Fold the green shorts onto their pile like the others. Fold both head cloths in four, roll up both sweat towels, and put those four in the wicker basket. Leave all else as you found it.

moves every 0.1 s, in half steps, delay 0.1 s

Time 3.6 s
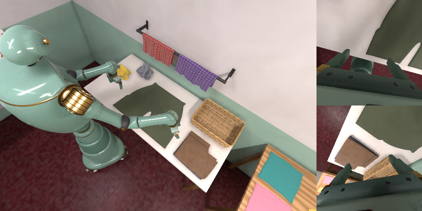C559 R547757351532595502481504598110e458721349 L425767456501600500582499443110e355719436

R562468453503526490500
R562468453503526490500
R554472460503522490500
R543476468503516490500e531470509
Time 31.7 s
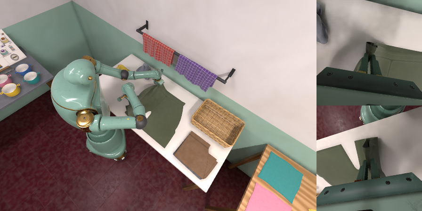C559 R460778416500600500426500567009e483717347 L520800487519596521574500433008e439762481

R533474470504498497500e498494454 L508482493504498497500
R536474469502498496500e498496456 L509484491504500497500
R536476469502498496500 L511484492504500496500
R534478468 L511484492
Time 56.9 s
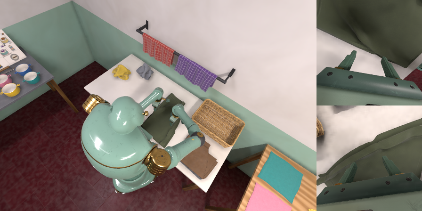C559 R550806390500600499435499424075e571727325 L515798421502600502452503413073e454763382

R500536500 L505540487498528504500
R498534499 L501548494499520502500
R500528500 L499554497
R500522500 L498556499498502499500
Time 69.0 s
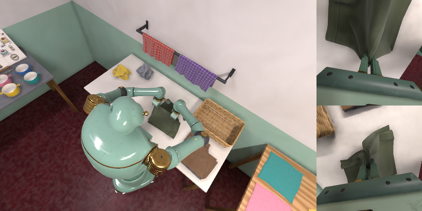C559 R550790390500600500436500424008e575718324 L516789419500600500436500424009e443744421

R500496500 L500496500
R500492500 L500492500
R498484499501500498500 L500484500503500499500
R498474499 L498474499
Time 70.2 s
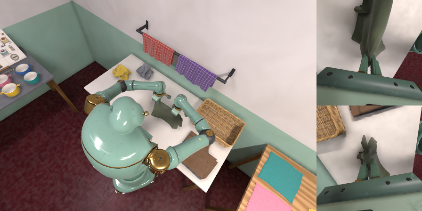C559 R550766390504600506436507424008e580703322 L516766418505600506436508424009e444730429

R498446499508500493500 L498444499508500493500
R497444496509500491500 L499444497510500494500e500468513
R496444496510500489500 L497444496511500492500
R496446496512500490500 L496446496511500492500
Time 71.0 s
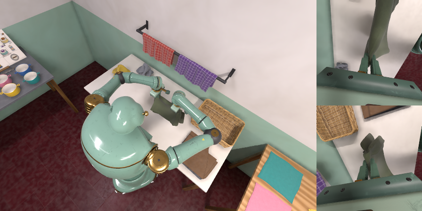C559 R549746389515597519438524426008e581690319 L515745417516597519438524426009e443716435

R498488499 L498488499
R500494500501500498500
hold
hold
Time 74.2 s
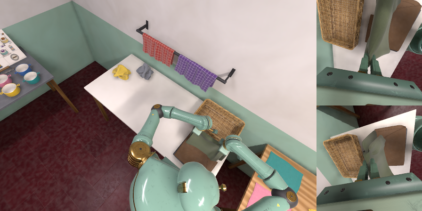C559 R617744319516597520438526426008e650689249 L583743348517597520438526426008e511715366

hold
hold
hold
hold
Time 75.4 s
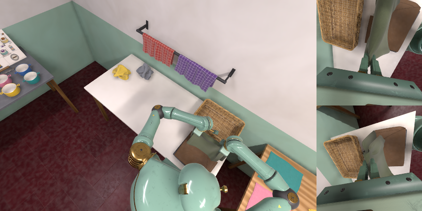C559 R617744319516597520438526426008e650689249 L583743347517597520438526426008e511715366

R501490503501500498500 L503490504503500499500
R505482507504500497500 L505482507504500497500
R508474511504500496500 L508474511504500496500
R511468514507500495500 L511468514505500494500
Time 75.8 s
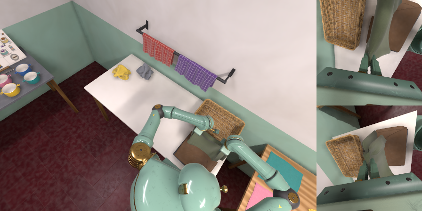C559 R619741320518596521438528427008e650687249 L584740349519596522438529427008e512713366

R515464519508500493500 L515464519507500495500
R518464522508500493500 L518466522507500495500
R517466524508500493500 L519468525508500493500
R520470526508500493500 L520472526509500491500
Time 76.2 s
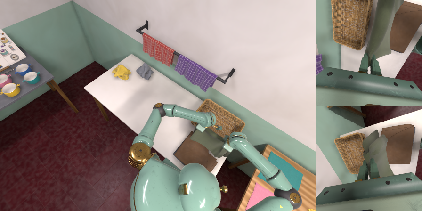C559 R622734325523594527440535428008e649684250 L588733354523594527440535428008e514709366

R522474527509500491500 L522476527511500492500e514506494
R524478528509500491500 L524480528510500494500e515512492
R527480531511500492500 L527480531510500494500
R528482534511500492500 L528480534511500492500
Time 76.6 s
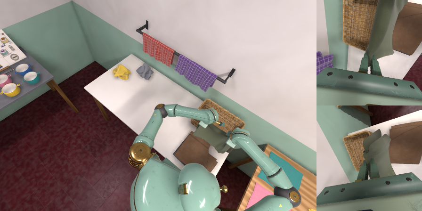C559 R627729331527591532442542430008e648683251 L593729360527591532441541431008e516710365

R528482534509500491500 L528482534509500491500
R528484532509500491500 L529486535509500491500
R530488533511500492500 L529490535511500492500
R530492533510500494500 L528492532511500492500
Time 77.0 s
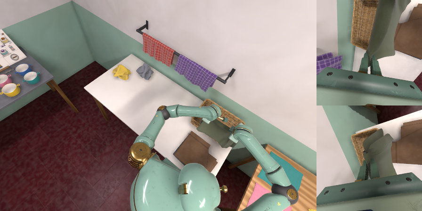C559 R634726339532587537444550433008e647684253 L599726368532587537444549433008e520712363

R528496534508500493500 L528496532509500491500e516520486
R528500537508500493500 L530502538509500491500e517520484
R532506539508500493500 L531506540510500494500e515514488
R535512538508500493500 L532510539508500493500
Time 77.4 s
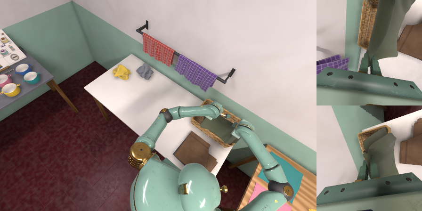C559 R641727348537583542447556437008e646688257 L607726377536583543447556437008e524716359

R533514537510500494500 L533514537508500493500
R528516534510498494500 L529516535508500493500
R524518528508500493500 L524518528508500493500
R515520519507500495500 L515520519508500493500
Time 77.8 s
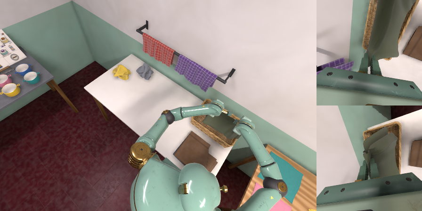C559 R648731356540579547449562440008e644693260 L614730385539579547449561440008e526718358

R508522511507500495500 L510522512508500493500
R504524504507500495500 L504526506507500495500
R503526504 L502528501504500496500
R502532501504500497500 L500532500504500496500
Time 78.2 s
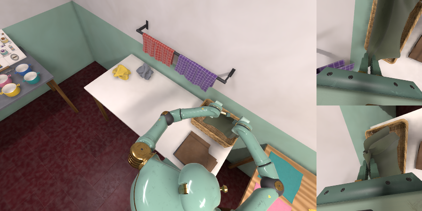C559 R650737358542576550451566442008e644697260 L616736387542575550452566442008e525722357

R500536500504500496500 L499536502
R500540500504500496500 L500540500504500497500
R500542500504500496500 L500542500504500496500
R500544500 L500544500504500496500
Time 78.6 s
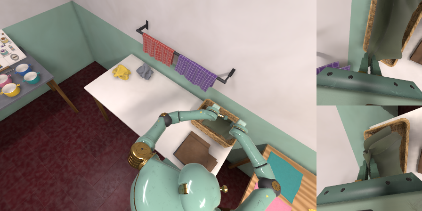C559 R650746358544573552453568444008e644703260 L616745387544573552453568444008e522727357

R500544500504500497500 L500544500504500497500
R500540500504500497500 L498540499504500497500
R500532500504500497500 L498532499
R498520499 L498522499503500499500
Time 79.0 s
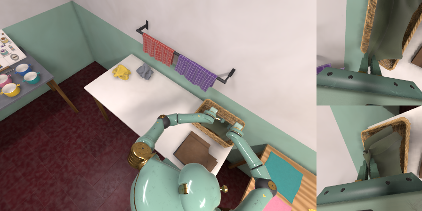C559 R650755359545571554454570446008e643708259 L616754387545571554454570445008e520731355

R499512497 L498512499
hold
R499500497501500498500
R498498499
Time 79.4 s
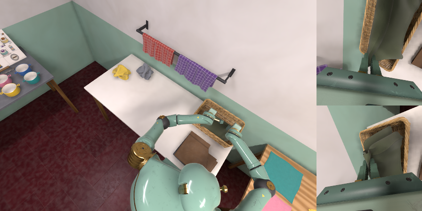C559 R650757358545571554454570446008e643709259 L616756387545571554454571446008e520732355

hold
hold
hold
R499496497
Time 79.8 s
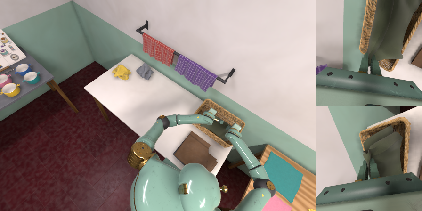C559 R650757359546571554455571446008e643709259 L616756387545571554454571446008e520732355

L499496497
R501496498
hold
hold
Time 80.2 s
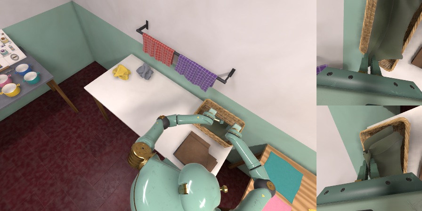C559 R650757358546571554455571446008e643709259 L616756387545571554454571446008e520732355

hold
hold
hold
hold
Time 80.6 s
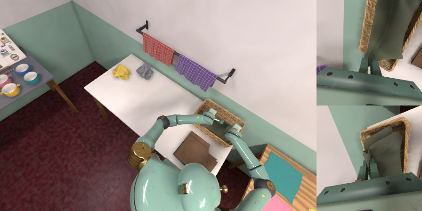C559 R650757358546571554455571446008e643709259 L616756387545571554454571446008e520732355

hold
hold
hold
R496502496 L496504496
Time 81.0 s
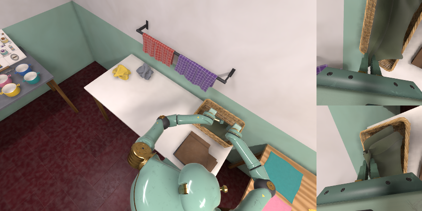C559 R650757358546571554455571446008e643709259 L616756387545571554454571446008e520732355

R492508489 L493510492501500498500
R486516484501500498500 L488514485
R482520478503500499500 L482518478503500499500
R481520475 L479520476503500499500
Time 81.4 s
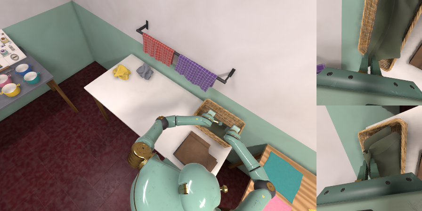C559 R648760355546570555455571446008e644712257 L614759384546570555455571446008e517735355

R480516474501500498500 L478516473
R477512475 L478514473
R478510473 L477512475
R482506478e505500489 L481508479
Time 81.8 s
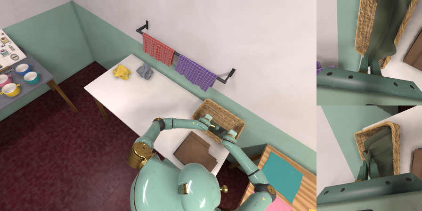C559 R643763350546570555455572447008e646714253 L609763378546570555455572447008e512739354

R488504485 L488502485
hold
hold
hold
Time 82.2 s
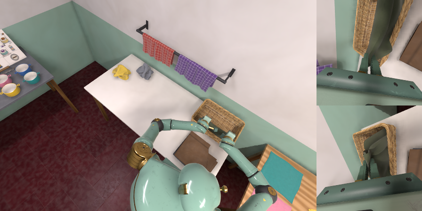C559 R642764348546570555455572447008e646714253 L607764377546570555455572446008e511740354

hold
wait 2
B492500500
B477500500
B463500500
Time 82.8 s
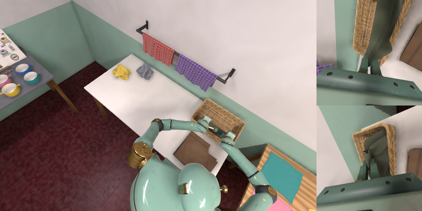C559 R641765347546570554455571446008e645714252 L607764376546570555455571446008e510740352

B455500500
B453500499
R500500500 B457500499
B468500500
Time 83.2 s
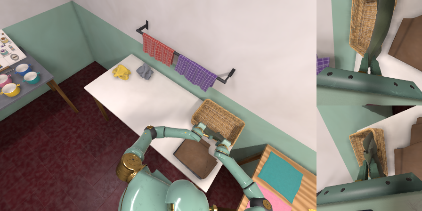C559 R627764330547569555455572447008e630714234 L593763359546570555455572447008e496740335

B484500500
hold
L504504506500500500500
hold
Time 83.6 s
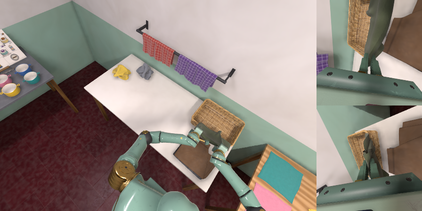C559 R624764326546570555455572447008e628714231 L590764355546570555455572447008e493740332

hold
hold
hold
L500500500
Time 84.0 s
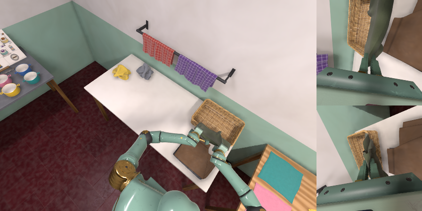C559 R623764326547570555455572447008e628714231 L589763355546570555455572447008e493740332

hold
hold
hold
hold
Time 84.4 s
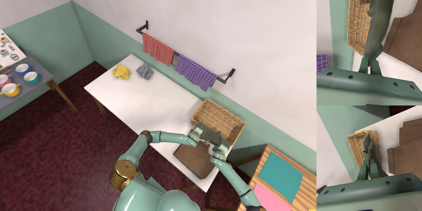C559 R623764326546570555455572447008e628714231 L589763355546570555455572447008e493740332

hold
hold
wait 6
R499502497 L498502499
R497506496 L497506496
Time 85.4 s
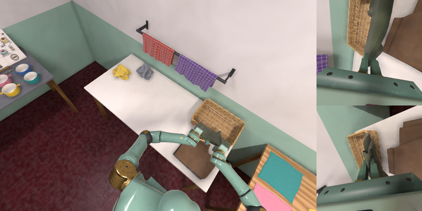C559 R624764326546570555455572447008e628714231 L589764355546570555455572447008e493740332

R494512495 L494512495
R491516491 L491516491
R490522488501500498500 L488522487503500499500
R488526487 L487526487
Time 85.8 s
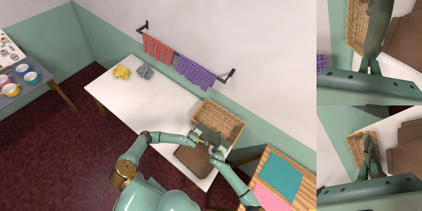C559 R622768325547570555455572447008e627716230 L588767353546569555455572447008e491742331

R486528484503500499500 L486526484
R484528483 L485526481501500498500
R485524481 L485526481
R483524480501500498500 L482524482
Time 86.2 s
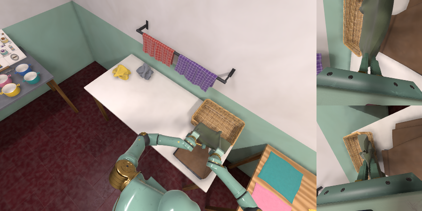C559 R619774321547569555456573448008e627721228 L585773350547568556456573448008e487746329

R483522480 L481520479503500499500
R481518479503500499500 L480518477
R480516477 L480516477
R480516474501500498500 L479516476
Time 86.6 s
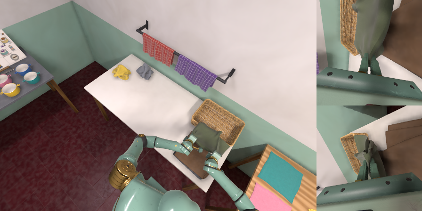C559 R616779317547568556456574449008e627724226 L581778346547568556456574448008e483749327

R478516473 L479514476501500498500
R477514475e500510491 L478514473
R479516476501500498500e500508491 L478516473503500499500
R480516477 L480516474
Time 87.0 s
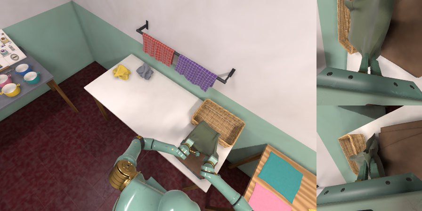C559 R611782311548567557457574449008e626727224 L577782340548567556457574449008e479752325

R479518476 L480516477
R479518476 L480518477
R482518478 L480520478
R482520478 L481518479
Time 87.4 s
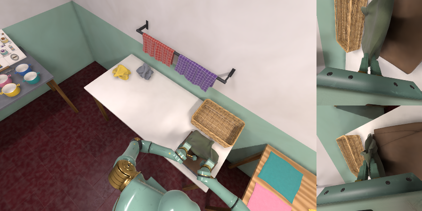C559 R606786306548567557457574449008e625731221 L572786335548567557457574449008e475755323

R485516481 L485516481
R488512485 L488512485
R492508489 L492508489
R495504493 L495504493
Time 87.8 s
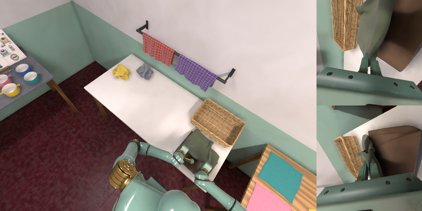C559 R603790302548567557457574449008e624734220 L569789331548567557457575449008e473757321

R497502496 L497502496e500498504
hold
hold
hold
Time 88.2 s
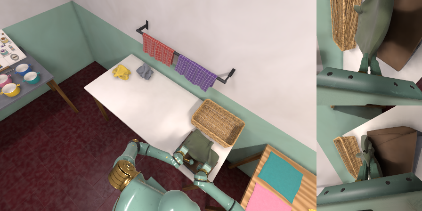C559 R603791302548567557457574449008e624734220 L569790331548567557457574449008e473756322

L498498499
hold
R496500498 L496500498
R495502497 L493502496
R490506493503500499500 L489506495501500498500
R487510491 L487510491
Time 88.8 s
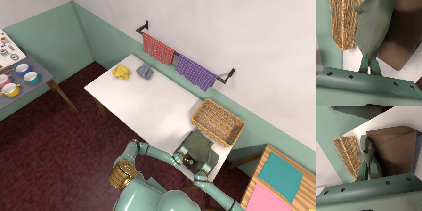C559 R602791302548567557457575449008e624735220 L568790330548567557457575449008e472757321

R483514489 L483514489503500499500
R479518487501500498500 L479518487503500499500
R479520487504500497500 L479518487504500497500
R481520488e491512500 L481518488
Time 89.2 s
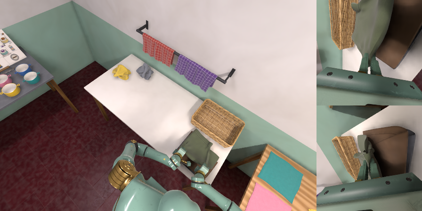C559 R598795299549565558458576450008e621739219 L564794328549565558457576450008e468758320

R486520488 L484522487
R488522487501500498500 L487522487501500498500
R487524487504498497500 L487522487504498497500
R487522487 L487524487504500497500
